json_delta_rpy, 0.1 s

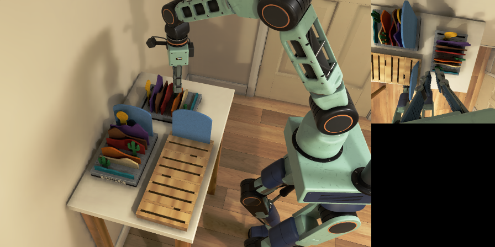R 463 -224 999, 1 0 -100, 15 -99 0, 15. Base. Camera 414 662 1823, 1 -65 -76, -100 -3 0

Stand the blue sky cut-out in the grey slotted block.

{"arm": {"position": {"x": -12.9, "y": 17.3, "z": 0.4}, "rotation": {"roll": -0.2, "pitch": 0.0, "yaw": -6.2}}}
